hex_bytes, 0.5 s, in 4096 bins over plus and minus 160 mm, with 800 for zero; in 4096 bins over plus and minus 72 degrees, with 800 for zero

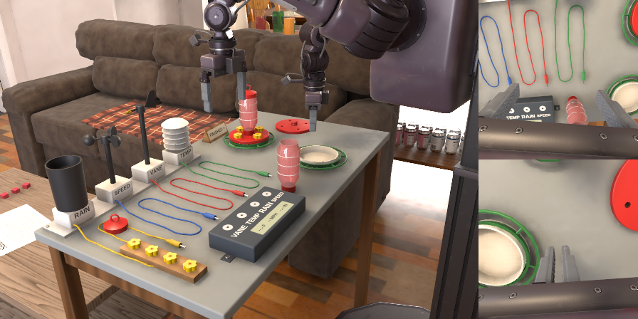R 211 514 1363, 0 100 0, 17 0 98, 9. L -48 344 1119, 0 100 0, 68 0 73, 110. Base. Camera 577, -2 41 91, 100 4 0

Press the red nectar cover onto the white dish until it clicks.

A3ED1E776800800800A27800800800800800800000800800800
